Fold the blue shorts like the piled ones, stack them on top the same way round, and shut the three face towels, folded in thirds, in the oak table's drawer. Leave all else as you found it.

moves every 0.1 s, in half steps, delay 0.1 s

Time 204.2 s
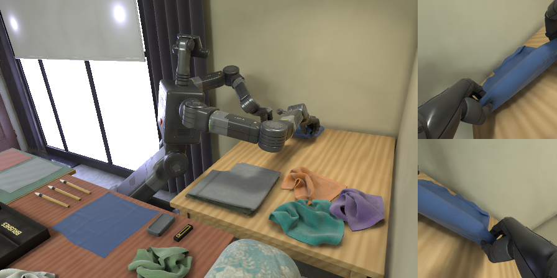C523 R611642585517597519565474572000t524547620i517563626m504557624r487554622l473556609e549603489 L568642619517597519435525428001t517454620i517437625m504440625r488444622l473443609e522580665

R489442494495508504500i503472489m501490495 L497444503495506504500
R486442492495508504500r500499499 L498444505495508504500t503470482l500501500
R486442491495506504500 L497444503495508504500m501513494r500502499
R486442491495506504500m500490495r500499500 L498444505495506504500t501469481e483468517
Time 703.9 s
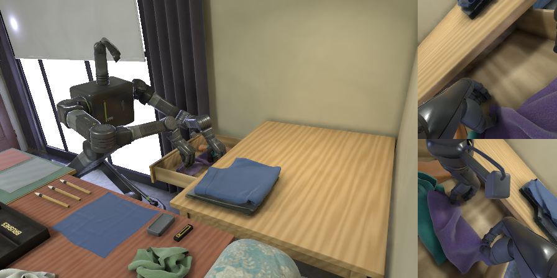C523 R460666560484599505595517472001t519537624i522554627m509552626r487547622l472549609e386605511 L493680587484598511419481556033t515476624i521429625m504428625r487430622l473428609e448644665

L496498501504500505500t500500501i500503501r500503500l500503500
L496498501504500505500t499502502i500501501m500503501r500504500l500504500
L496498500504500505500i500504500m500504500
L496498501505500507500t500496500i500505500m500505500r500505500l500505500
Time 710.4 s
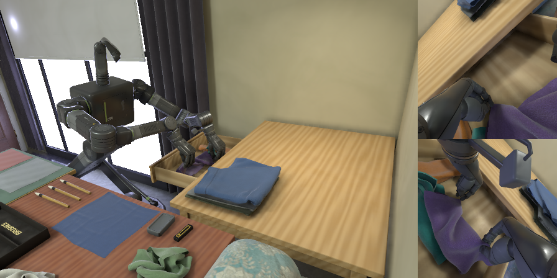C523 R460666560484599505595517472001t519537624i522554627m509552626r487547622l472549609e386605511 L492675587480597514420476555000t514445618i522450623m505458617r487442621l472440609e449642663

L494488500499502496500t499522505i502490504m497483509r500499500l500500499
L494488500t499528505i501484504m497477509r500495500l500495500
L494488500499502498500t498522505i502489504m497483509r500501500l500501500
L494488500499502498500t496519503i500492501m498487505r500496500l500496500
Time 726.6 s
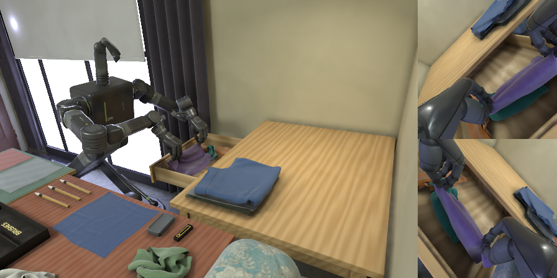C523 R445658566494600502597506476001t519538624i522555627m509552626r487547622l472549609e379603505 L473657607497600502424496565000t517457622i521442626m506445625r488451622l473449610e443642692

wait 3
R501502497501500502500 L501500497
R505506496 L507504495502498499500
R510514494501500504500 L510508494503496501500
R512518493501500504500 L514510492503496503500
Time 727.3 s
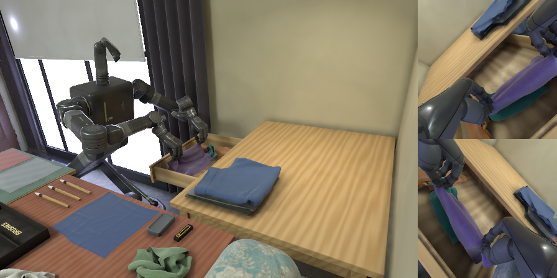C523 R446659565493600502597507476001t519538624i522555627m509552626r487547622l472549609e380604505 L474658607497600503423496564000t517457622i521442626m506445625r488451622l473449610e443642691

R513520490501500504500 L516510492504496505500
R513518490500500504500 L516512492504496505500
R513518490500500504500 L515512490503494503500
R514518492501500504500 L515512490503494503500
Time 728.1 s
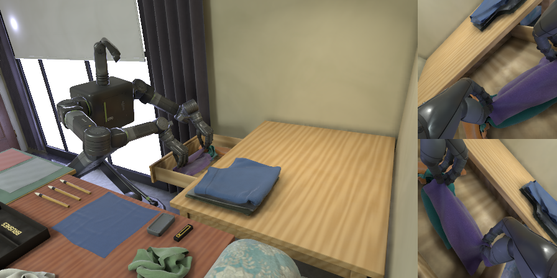C523 R452667562487599503596514476001t519538624i522555627m509552626r487547622l472549609e382607508 L480664604491599507420489558000t517457622i521442626m506445625r488451622l473449610e445643684

R513520490501500504500 L515514490504494505500
R513520490501500504500 L515514490504494505500
R512520493501500504500 L514516492504494505500
R513520495501500504500 L514516492504494505500
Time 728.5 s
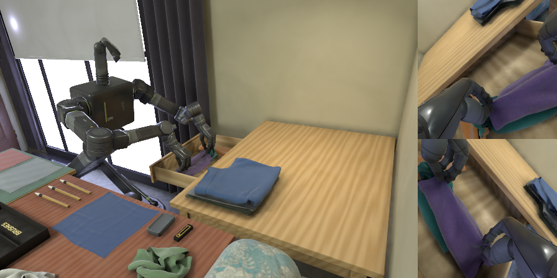C523 R455671561484599504596516476001t519538624i522554627m509552626r487547622l472549609e382608509 L483667602487599508418485555000t517457622i521442626m506445625r488451622l473449610e446643681

R512520493501500504500 L514518492502494506500
R512520493 L516516492501494504500
R510518494501500502500 L514514492503494503500
R507514495499500503500 L510510492
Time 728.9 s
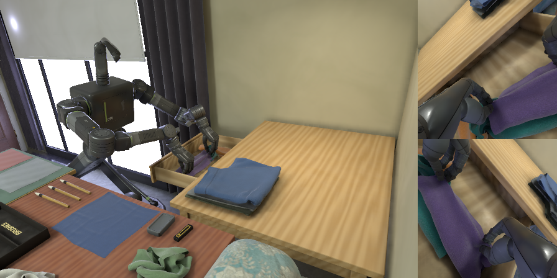C523 R457676559482598505595519476001t519537624i522554627m509552626r487547622l472549609e384610510 L486670601483598510417481552000t517457622i521442626m506445625r488451622l473449610e446644678

hold
hold
hold
L498498501
hold
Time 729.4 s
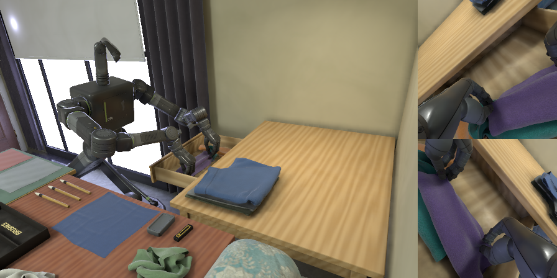C523 R458678559481598505595520476001t519537624i522554627m509552626r487547622l472549609e384611511 L487672600483598511416480550000t517457622i521442626m506445625r488451622l473449610e446644676

hold
R501498497 L501498497
R505498496 L505498496
R507498495 L506498493
R507498495 L506498493
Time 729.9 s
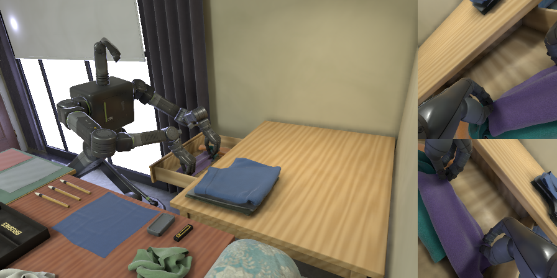C523 R459678558481598505595520476001t519537624i522554627m509552626r487547622l472549609e385611511 L488672599483598511416480550000t517457622i521442626m506445625r488451622l473449610e447644676

L502498495500500500500
hold
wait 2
Rt502539479i497474487r500501500l500501501 L500498500t504467481i499525488m499511494
R501498497501500497500t500525490i498484493m496493496r500504500l499504501 L502498499499500498500t501482492i499516494m499506497r500496500l499496500
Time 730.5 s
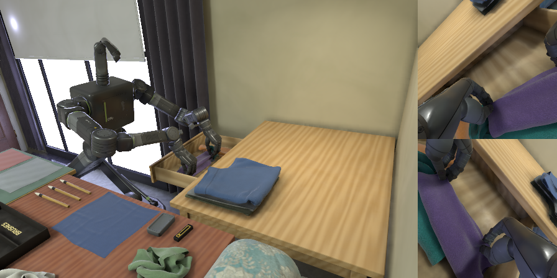C523 R460678558481598505595520476001t519537624i522554627m509552626r487547622l472549609e385611512 L489672598482598511416480550000t517457622i521442626m506445625r488451622l473449610e447644675

R503496497500500496500t497505499i499499498m496502499r500507499l499509501 L503496497499500496500t499501500i500504498m499499499r500491500l498491500
R503496497t497500500i499501498m497503499r500508500l500507500 L503496497498500494500t499507502i501501499m500497500l500492500
R504496499499500496500t497494500i499506498m498509499r500508500l501512500 L503496497496500495500t499511502i501497499m500494500r500491500l500494500
R504496499498500494500t497497500i500501498m499504499l501504499 L503496497i500498499m500496500r500496500l501497500
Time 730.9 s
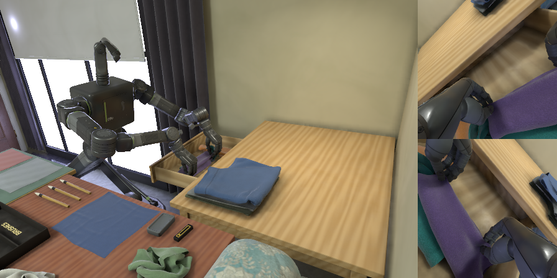C523 R461678558482598505595518476004t517538624i521558626m505555626r487553621l471556610e385611512 L490672598484598510415481550002t516460623i521442626m504443625r488444621l472442610e447644675

R504494499498500494500t497493500i500506499m499508500r500508500l500506499 L503494497496500495500t499508500i500494500m500494500r500494500l500494500
R503494497500500494500t499496500i500503500m500503500r500506500l500504500 L503494497498500494500t500502500i500498500m500498500r500498500l500496500
R503494497500500494500t500495500i500506501m500505501r500507500l500507500 L501496497498500494500t500504500i500495500m500495500r500495500l500494500
R502496499500500494500i500503501 L501496497499500496500t500502500i500497500m500497500
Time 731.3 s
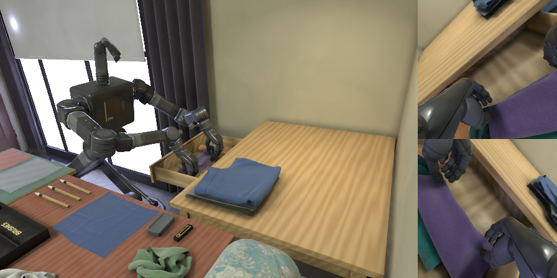C523 R462677557486599504596515476017t514531624i521563624m503563625r487562621l472564609e385611511 L491672597487599507415485551017t515470624i521438625m504437625r488437621l472436610e447644675

R502496499498500494500t501496500i500504500m500504500r500505500l500505500 L501494497499500496500t500504500i500495500m500495500r500495500l500495500
R504494499t501498500i500502500r500502500l500502500 L503494497498500494500i500497500m500498500l500498500
R504492499499500496500t500495500i500504500m500504500r500504500l500504500 L503492497498500494500t500505500i500496500m500496500r500496500l500496500
R504492499500500494500t500497500i500502500r500502500l500502500 L501494497496500495500t500503500m500498500
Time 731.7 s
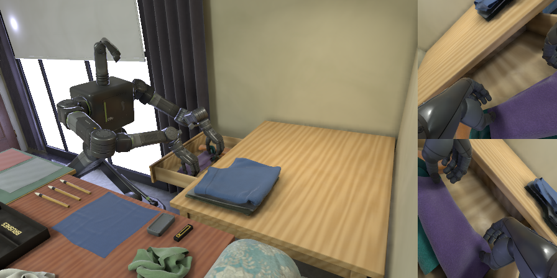C523 R463677557489599503596511476025t515527624i521567625m504567625r487568622l472570609e384611511 L492671597490599506415488551025t515473624i521433625m504433625r487432621l472431610e446644676

R502494499t500496500i500504500m500503500r500503500l500504500 L502494499t500504500i500497500m500497500r500497500l500496500
Rr500502500l500502500 L500494500m500498500r500498500
R500496500499500498500i500502500 L500496500499500498500
hold
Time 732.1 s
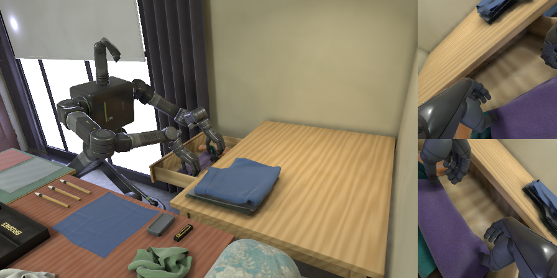C523 R464676557492600503597509476033t515523624i521571625m504571625r487571622l472574609e384611511 L492671596492600504414491551033t515477624i521429625m504429625r487429621l472426610e446644676

L497498499
hold
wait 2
R498486501499500498500t500499500i500501500m500501500r500501500l500501500 L500486500499500498500t500501500i500499500m500499500r500499500l500499500
R500472500499500496500t500498500i500502500m500503500r500503500l500503500 L503476501499500496500t500502500i500497500m500498500r500498500l500498500
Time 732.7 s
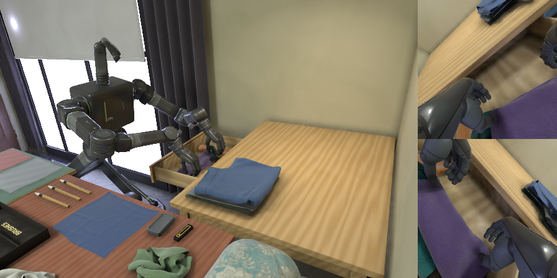C523 R464676557492600502597508476034t515522624i521571625m504571625r487572622l472574609e384611511 L493671596493600504414491551034t515478624i521429625m504429625r487428622l472426610e446644676

R501456502499500492500r500502500 L505464502497500493500m500498500r500498500
R500450504498500490500t500497500i500502500m501503500r500503500l500503500 L504458505495500491500t500502500m500498500r500498500l500498500e509484512
R497446508498500490500 L504456509495504493500
R495446510497498493500t500497500i500502500m500502500r500502500l500502500 L501458514496508495500t500502500i500499500m500499500r500499500
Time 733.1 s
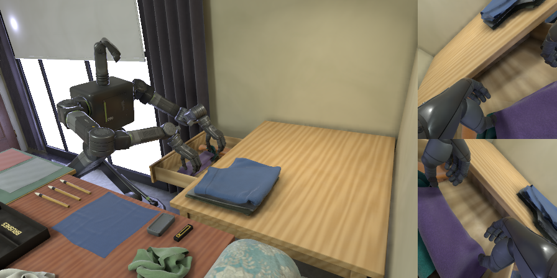C523 R465669557497600501597504476038t515520624i521574625m504574625r487574622l472577609e384608510 L494665597496600502414496551038t515480624i521426625m504427625r487426622l473424610e447643677

R493446516497498493500i500502500 L499462520499510496500m500499500r500499500
R488448520499498492500t500497500i500503500m500502500r500502500l500502500 L499464524499508496500i500499500m500499500r500499500l500499500
R482448524499498492500 L496464529499508496500m500499500r500499500
R477450528499498492500t500497500i500502500m500503500r500503500l500502500 L493466533497508497500t501501500i500499500m500499500r500499500l500498500
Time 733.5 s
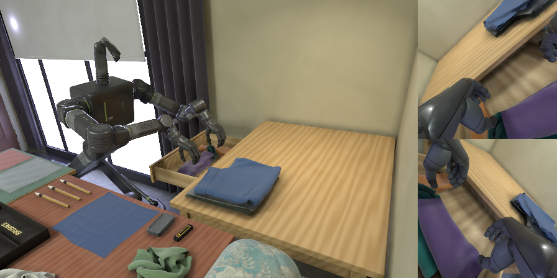C523 R464658560503600500597497477045t515517624i521577625m504576625r487577622l472579609e383603508 L494657601500600500417499556041t514481624i521425625m504425625r487425622l473423610e448639683

R474452534497498493500m500502500l500502500 L489470539497510497500m500499500r500499500
R473456534497498493500i500502500m500502500l500502500 L488474541499508496500t500501500i500499500m500499500r500499500
R474464532 L489478539499508496500t500501500
R478472526500498496500 L490484530
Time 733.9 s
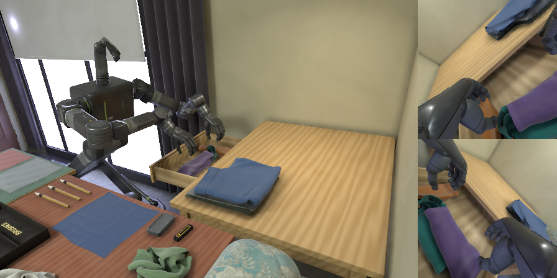C523 R460650566507600498597493478049t514515624i521578625m504579625r487579622l472581609e384600508 L493653607502600499420502560043t515482624i521424625m504424625r487424622l473421610e447637690

R486482514 L494490517499504498500
hold
hold
hold
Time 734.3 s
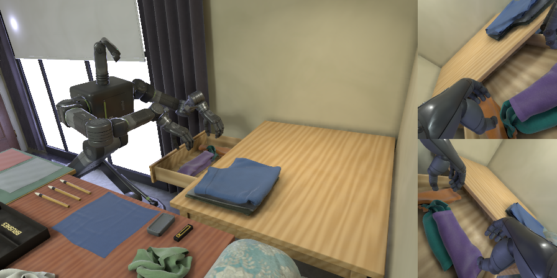C523 R457647570509600498597491479050t514515624i521579625m504579625r487579622l472582609e384598509 L492651611503600498422504563044t515482624i521424625m504424625r487424622l473421610e446636695

R501502502 L497498499500506500500
R502504506500502500500t501501500r500499500l500499500 L498498501500514500500
R503510507501502502500i500499500m500499500 L499500503501524502500
R504512509501504502500t500502500i500498500m500498500l500498500 L501502502501530502500t500499500l500501500
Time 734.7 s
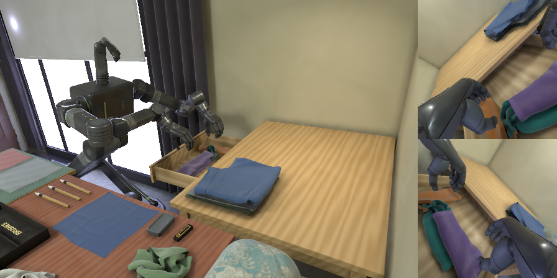C523 R458647570509600498597491478049t515515624i521579625m504579625r487579622l472581609e385599510 L492651611503600498426503567044t515482624i521424625m504424625r487424622l473421610e446635696

R504514511501504502500t500505500m500499500r500499500l500499500 L501504502503534501500m500501500
R504512511501504502500t500502500i500498500m500498500r500498500l500498500 L501502502502534499500m500501500r500501500
R505512509t500504500i500498500l500499500 L499502503500534500500i500501500
R505514509501502502500t501508499i500495500m500497500l500498500 L499504503500534500500i500499500
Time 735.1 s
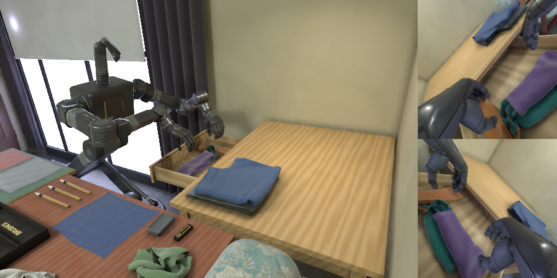C523 R459650572508600499597492476044t515518624i521577625m504578625r487578622l472580609e387600512 L493652612502600499440502580043t515482624i521424625m504425625r487424622l473422610e446634697

R504514511501504502500t500501500i500499500m500499500l500499500 L499504503501534502500i500501500
R504514511501504504500r500499500l500499500 L499504503503534501500i500499500l500501500
R506514510501504504500t499496501i500501500m500499500l500499500 L499504503503534501500t500495500i500502500m500501500
R506514510t500499500m499500500r500498500l500498500 L499504503502534499500t500499500r500501500
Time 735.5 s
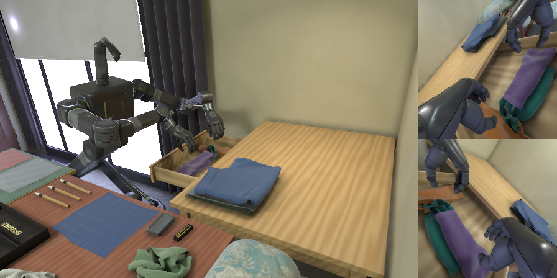C523 R460653574506600499596494474039t515521624i521575625m504576625r487577622l472578609e389602514 L493653612500600499460501592042t515482624i521424625m504425625r487424622l473422610e447632697

R506514510501504502500t500504500i500498500m500499500 L498504501500536500500t500496500m500501500
R506514510t500501500m500498500r500498500 L498506501500534500500t500501500
R505514509501504502500t500503500m500499500l500499500 L498506501500534500500
R505514509t500508499i500496500m500497500r500498500l500498500 L499506503502534499500
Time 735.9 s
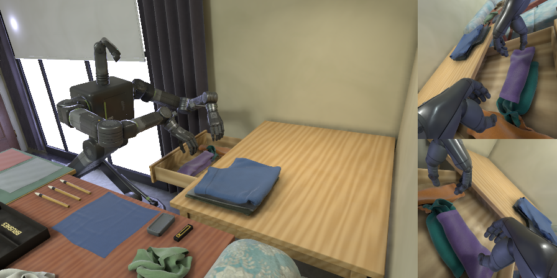C523 R462656576504600499596496472037t515522624i521574625m504574625r487575622l472576609e391603517 L493655613500600500482501598038t515479624i521426625m504426625r487425622l473423610e448632696

R504514511501504502500t500501500i500499500m500499500l500499500 L499506503500536500500
R506514510t500504499i500497500m500498500r500498500l500498500 L498506501500534500500
R506514510500504500500t500496500i500500501r500499500l500499500 L498506501500534500500
R506514510500504500500t500497500i500499500m500498500r500499500l500498500 L496506501502534499500i500499500l500501500
